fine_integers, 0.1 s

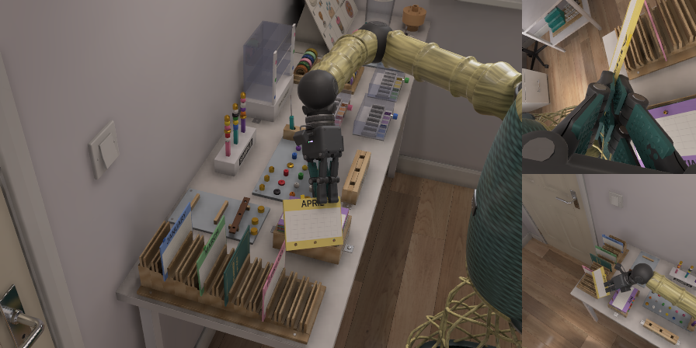R 513 57 211, -23 63 -75, 63 -49 -60, 2. Base. Camera 425 1062 1091, 17 -75 -64, -97 -23 1
51346,5673,21066,-22267,-9282,-422,205,0,0,0

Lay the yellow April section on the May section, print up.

51120,3725,20250,-21714,-7502,-420,2,-8,-3,-2
